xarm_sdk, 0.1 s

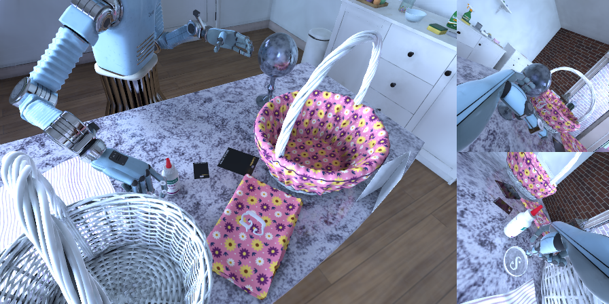R 367 -582 69, -7 -19 -98, 98 17 -10, 0, tips 25 91 122, 25 145 127, 7 69 81, -10 64 71, -21 60 63. L 454 67 205, 26 -96 -14, -97 -25 -8, 108, tips 16 -23 126, 25 -155 127, 7 -155 127, -11 -156 122, -28 -156 103. Camera 677 -944 702, -14 67 -73, 96 26 6
right.set_servo_cartesian([366.7, -582.5, 69.0, -174.0, 10.0, 101.2])
right.set_gripper_position(0)
right.move_thumb(24.6, 90.7, 122.5)
right.move_index(25.1, 145.0, 127.5)
right.move_middle(7.1, 68.9, 81.4)
right.move_ring(-9.6, 63.6, 71.2)
right.move_little(-20.7, 60.3, 62.8)
left.set_servo_cartesian([453.9, 66.6, 204.7, -150.8, -80.5, -104.6])
left.set_gripper_position(850)
left.move_thumb(16.1, -22.9, 126.3)
left.move_index(24.9, -155.3, 127.3)
left.move_middle(6.5, -155.1, 127.3)
left.move_ring(-11.4, -155.8, 122.4)
left.move_little(-28.0, -155.7, 103.1)

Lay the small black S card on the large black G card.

right.set_servo_cartesian([366.5, -582.2, 70.3, -174.1, 10.2, 101.1])
right.move_index(25.2, 145.1, 127.6)
right.move_ring(-9.7, 63.6, 71.4)
right.move_little(-19.9, 60.5, 62.7)
left.set_servo_cartesian([454.0, 66.8, 204.7, -150.6, -80.6, -104.7])
